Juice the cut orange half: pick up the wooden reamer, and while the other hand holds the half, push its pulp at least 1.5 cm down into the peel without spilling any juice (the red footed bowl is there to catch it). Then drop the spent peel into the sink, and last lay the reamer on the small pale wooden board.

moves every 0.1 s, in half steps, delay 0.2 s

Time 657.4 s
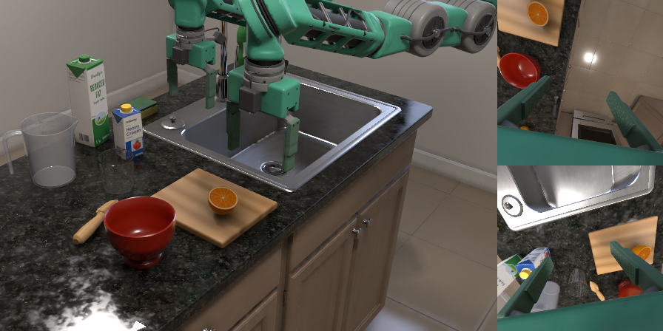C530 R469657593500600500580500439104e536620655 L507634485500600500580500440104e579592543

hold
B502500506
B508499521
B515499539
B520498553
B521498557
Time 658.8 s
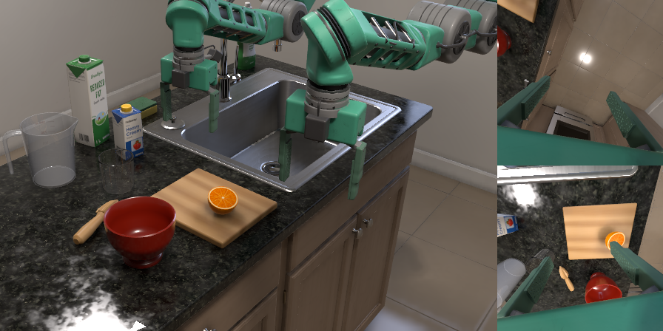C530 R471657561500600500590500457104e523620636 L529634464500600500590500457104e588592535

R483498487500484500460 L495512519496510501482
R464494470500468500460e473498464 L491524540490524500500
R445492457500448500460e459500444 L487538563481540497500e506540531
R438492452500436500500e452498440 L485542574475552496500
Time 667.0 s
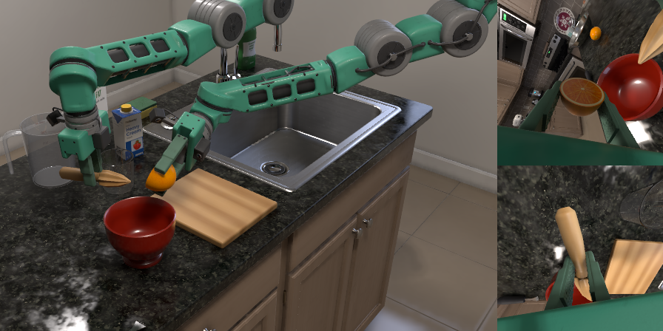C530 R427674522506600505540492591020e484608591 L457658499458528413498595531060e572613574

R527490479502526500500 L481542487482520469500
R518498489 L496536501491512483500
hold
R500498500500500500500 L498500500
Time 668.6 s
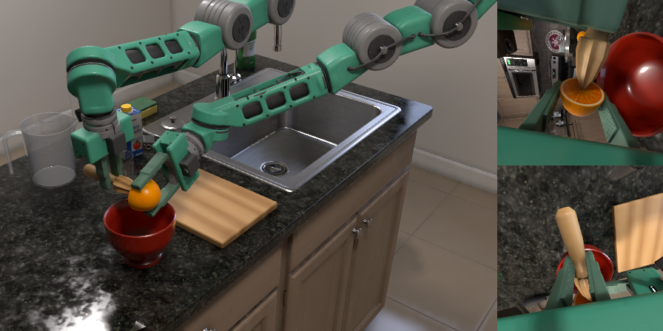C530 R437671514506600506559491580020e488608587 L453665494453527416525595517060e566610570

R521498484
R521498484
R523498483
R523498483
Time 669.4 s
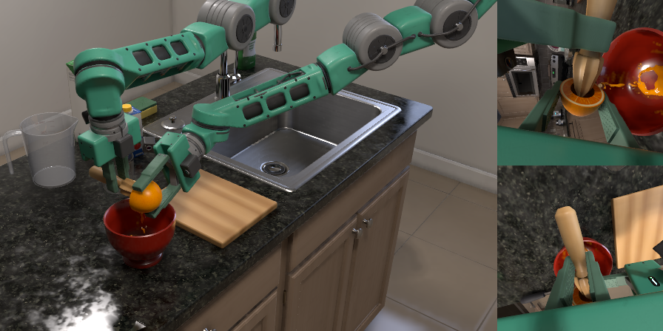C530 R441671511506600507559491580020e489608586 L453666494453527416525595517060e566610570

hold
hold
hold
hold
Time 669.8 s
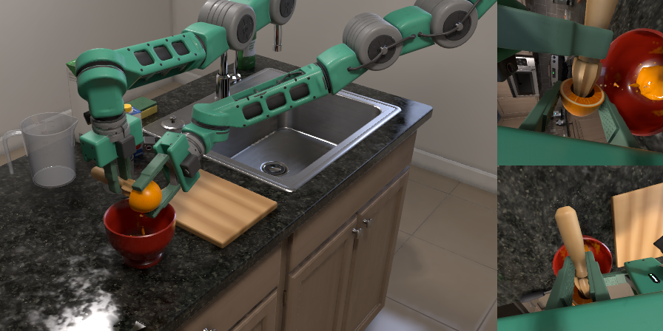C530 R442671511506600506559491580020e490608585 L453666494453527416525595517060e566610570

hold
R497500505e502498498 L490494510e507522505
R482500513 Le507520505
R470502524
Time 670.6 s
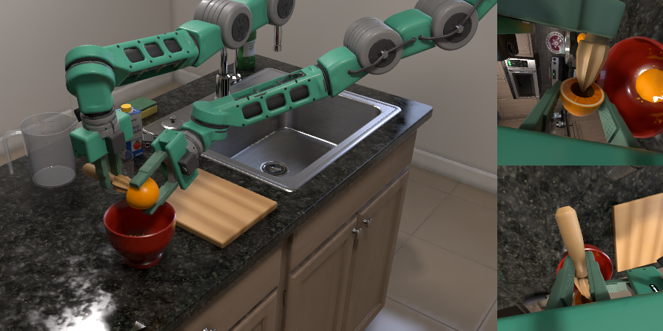C530 R436671515508600506559491580020e488608587 L452665495451527417525595516060e567612570

hold
hold
hold
hold
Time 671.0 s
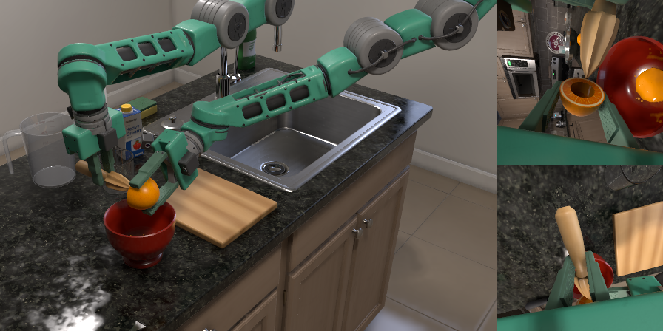C530 R432671518507600506559491580020e486608589 L452665495452527417525595516060e567612570

hold
hold
hold
hold
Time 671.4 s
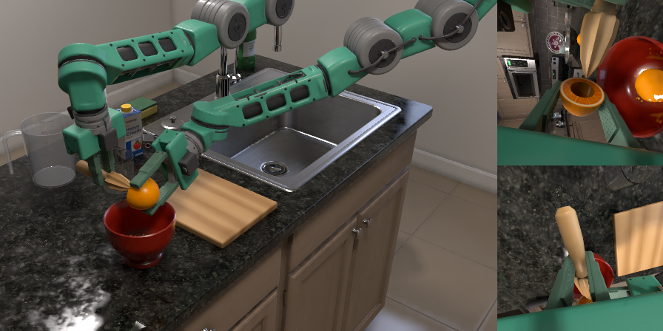C530 R432671518507600506559491580020e486608589 L452665495452527417525595516060e567612570

hold
hold
hold
hold
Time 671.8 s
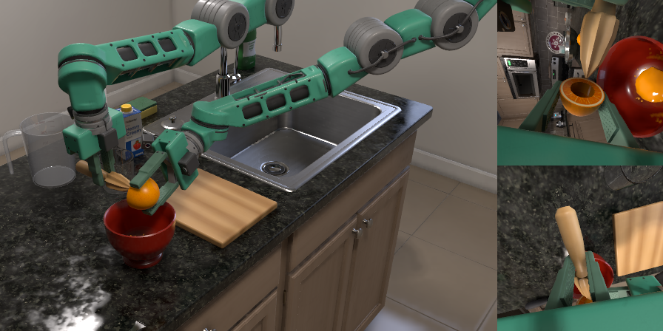C530 R432671518507600506559491580020e486608589 L452665495452527417525595516060e567612570

hold
L511482504
L525468514
R500500500 L544476541503498504500
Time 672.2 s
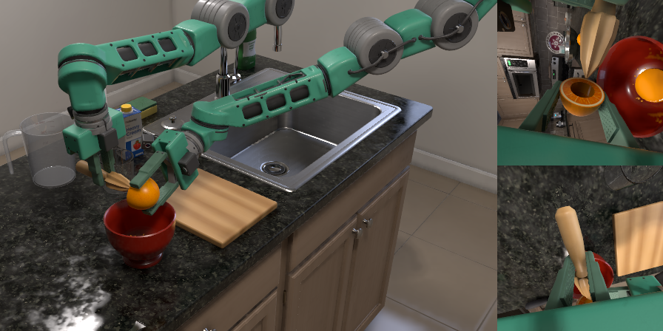C530 R432671518507600506559491580020e486608589 L452665495452527417525595516060e567612570

L555496567507496505500e578548538
L563514588518492511500
L567526599530488519500
L571538607542482527500
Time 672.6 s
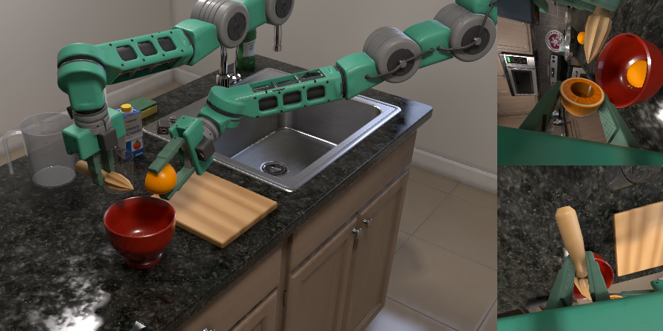C530 R432671518508600506559491580020e486608588 L461661505452529417522595521060e579619575

L572544615548476530500
L572544613552472531500
L570546615554468531500
L570546615556462530500
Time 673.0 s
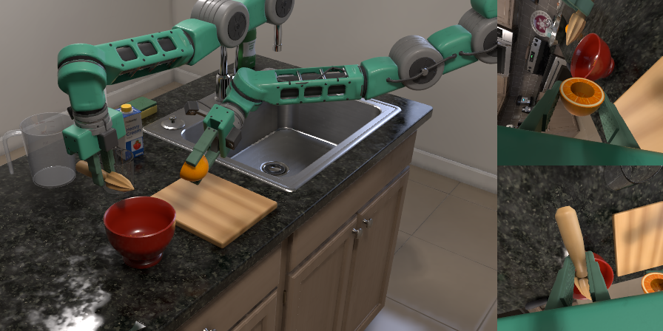C530 R432671518508600506559491580020e486607588 L477670530456547423497584553060e598627585

L564546618558456530500
R498486500 L561544619558452528500
R494464503 L559544621558450526500
R492438510 L557544620555448522500
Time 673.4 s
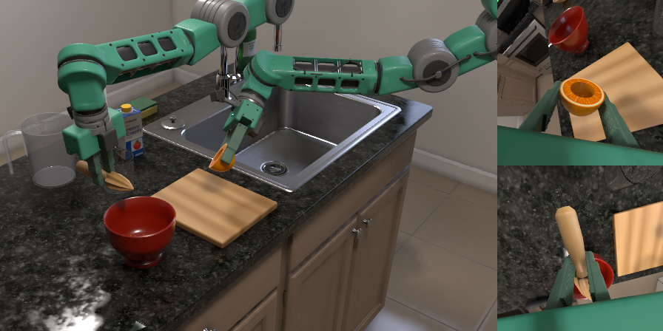C530 R432670518508600506559491580020e486607589 L491678553464567435463554576060e608630589

R491420520 L555544622553444521500
R501424538500494500500 L551542625550440517500
R515448560500486500500 L552542627549438513500e500500512
R529488572498468498500 L552544629547436510500
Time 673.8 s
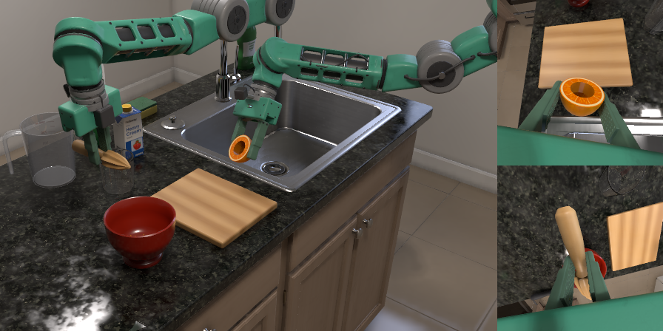C530 R431658520507600505559492580020e486604590 L500686574473581449434523571060e611631591

R537524570496448499500 L553548631544436508500
R540548564494432501500 L549560623542436505500
R542552553494426501500 L547576611539438501500
R542550543494426501500 L537598589534440498500
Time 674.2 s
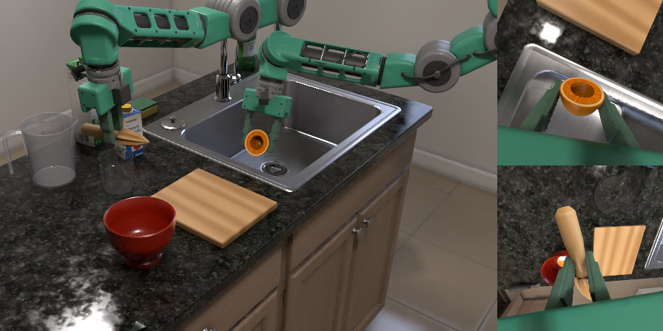C530 R437657534505600504535494593020e493608601 L511695600485593467408499539060e611631593

R548552540494426501500 L526618566530444497500
R556556537494434503500 L515624540524452496500
R565560533496442503500 L510626519518462497500
R572562527498460502500 L503606508512476498500
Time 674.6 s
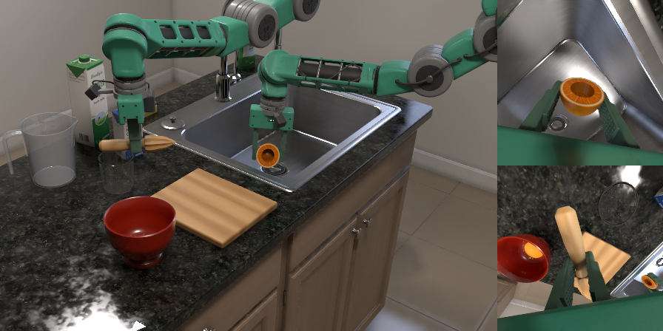C530 R448669544502600501479500598020e506618616 L518718617497599486400497496059e607636596

R575562523500480500500 L500582500
R577564518 L498548500502496502500
R574564515
R561560511
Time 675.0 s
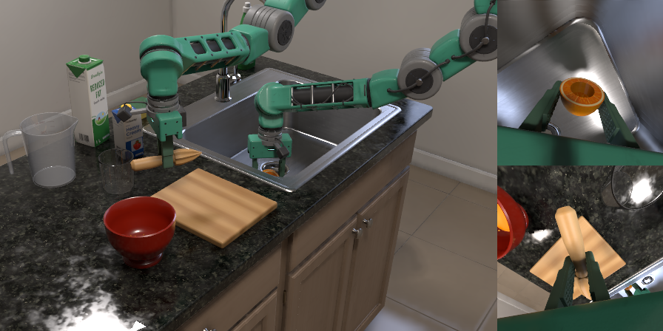C530 R461680548501600501461500592020e514622623 L518734618500600491401499485059e603638597

R540552509 L500500498500500500523
R519534503
R506516501
hold
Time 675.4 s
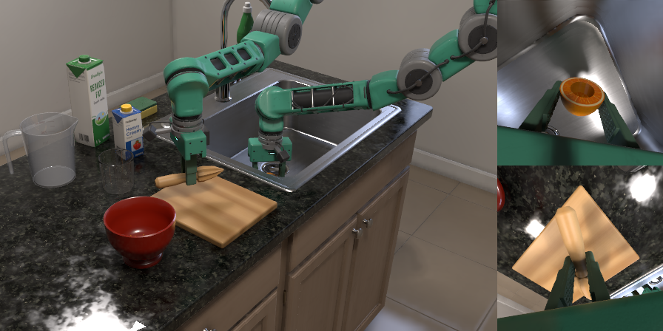C530 R471691550501600501462500592020e520627630 L519736618499600492401498485059e603638597

hold
hold
hold
hold
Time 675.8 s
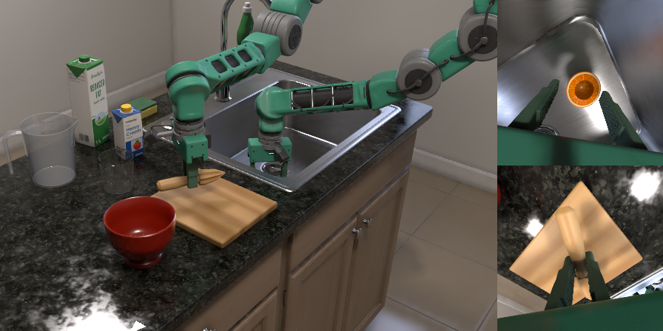C530 R472692550501600501462500592020e520627631 L518736618500600491401498485077e603638597

hold
hold
hold
hold
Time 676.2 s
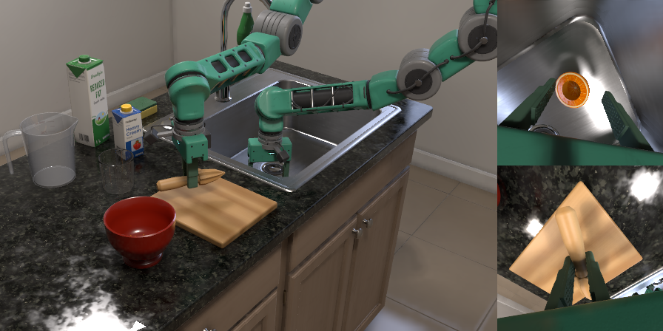C530 R472692550501600501462500592020e520627631 L518736618500600491401498485083e603638597

hold
hold
hold
hold
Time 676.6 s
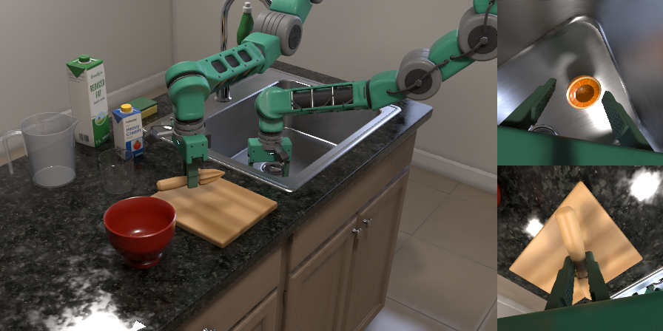C530 R472692550501600501462500592020e520627631 L518736618500600491401498485083e603638597

hold
hold
hold
hold
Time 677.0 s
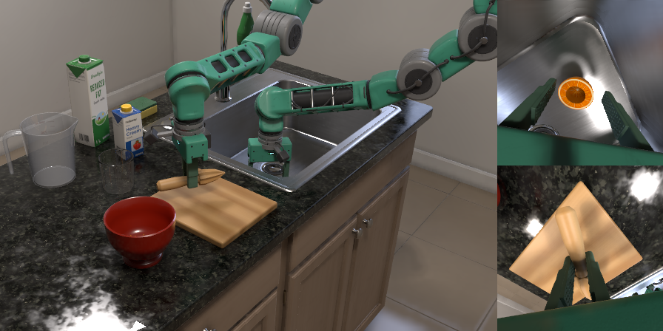C530 R472692550501600501462500592020e520627631 L518736618500600491401498485083e603638597

hold
hold
hold
hold
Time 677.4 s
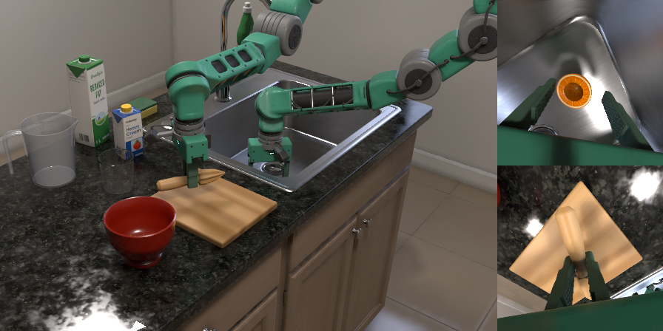C530 R472692550501600501462500592020e520627631 L518736618500600491401498485083e603638597

hold
hold
hold
hold
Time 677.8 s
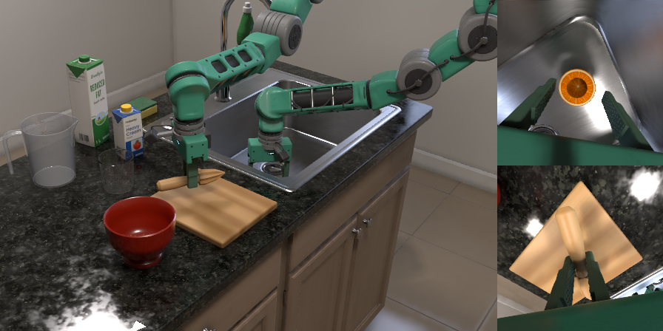C530 R472692550501600501462500592020e520627631 L518736618500600491401498485083e603638597

hold
hold
L496482501501502514500
L492460501500504531500
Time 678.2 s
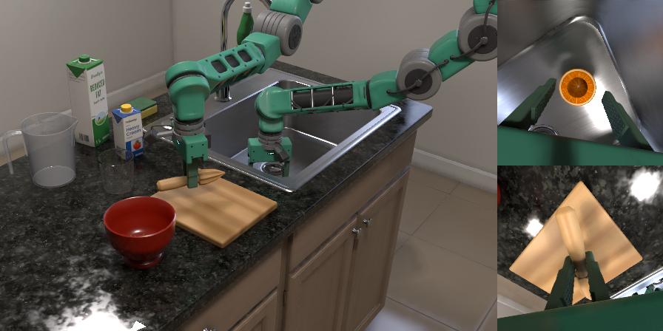C530 R472692550501600501462500592020e520627631 L518736618500600491401498485083e603638597

L492444501498506547500
L488438502498508557500
L488426502499508559500
L494416499500506553500
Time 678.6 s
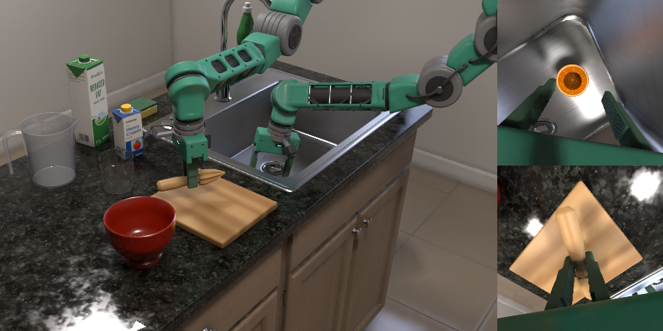C530 R472692550501600501462500592020e520627631 L517727618476597491404475488083e615641593

L510404490498504533500
R500502500 L529400478499502514500
R500516500 L545404467
R500530500 L559416457
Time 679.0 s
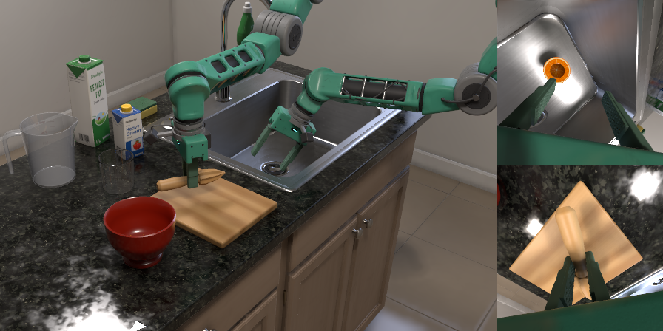C530 R472692550501600501462500592020e520627631 L518707617448585492415448492083e638641585

R500538500 L566428449
R500532498 L564436450
R500528500 L551450458
R500522500500500500516 L535464471e541490492
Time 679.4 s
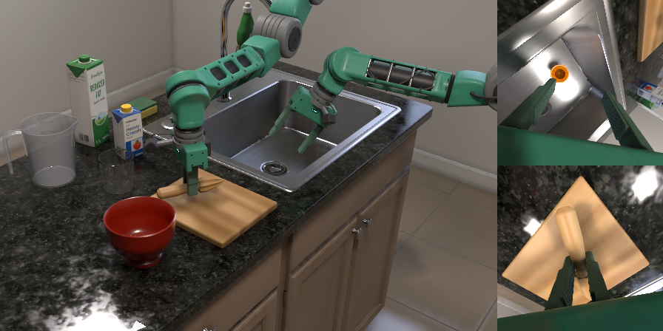C530 R472698550501600501462500592020e520629630 L529693609448585492415447492083e649637581

L517482485
hold
R500502502
hold
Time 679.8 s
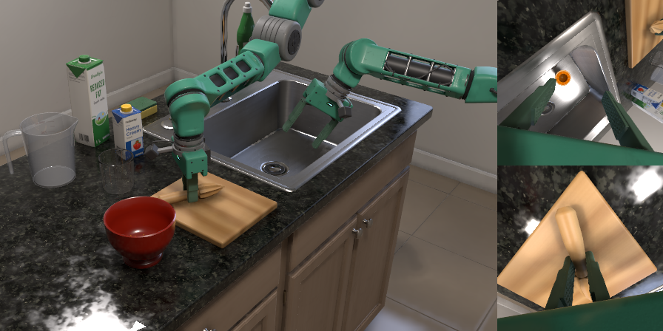C530 R472702550501600501462500592020e520631630 L536687603448585492415447492083e658635578

hold
hold
hold
R500482500
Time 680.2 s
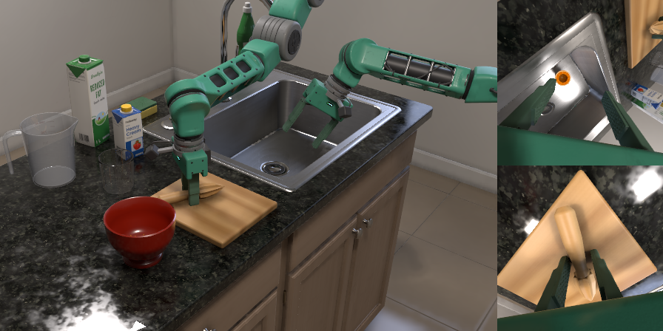C530 R472702550501600501462500592036e520631630 L536687603448585492415447492083e658635578

R500462500e500484502 Le500502500
R498436498
R500422500
R500412498
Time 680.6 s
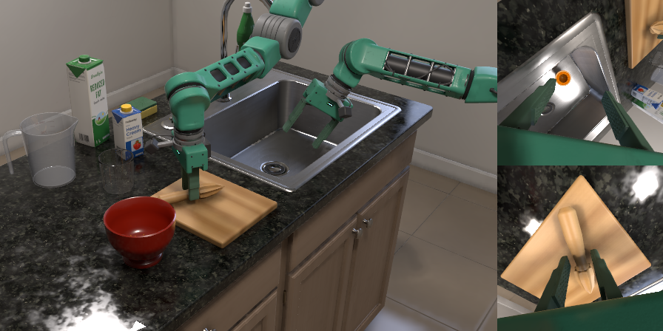C530 R472695550501600501462500592036e520628631 L536687603448585492415447492083e658635578

R500416500500500500500
R500434500
R500454502
R500476500
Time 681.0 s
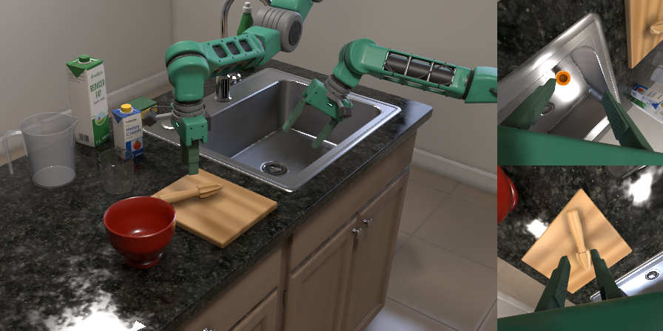C530 R471680550501600500462500592036e520625631 L535687603448585492415447492083e658635578

hold
hold
hold
hold
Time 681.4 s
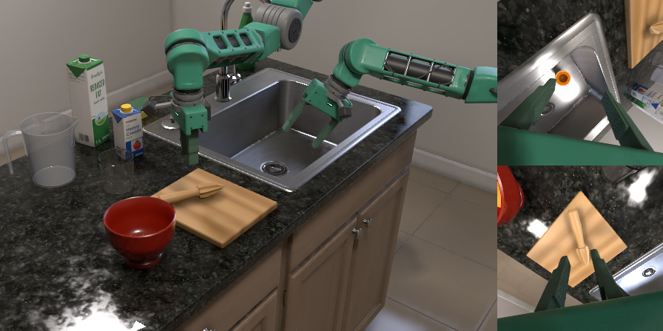C530 R471676550501600500462500592036e520623630 L536687603448585492415447492083e658635578

hold
hold
hold
hold
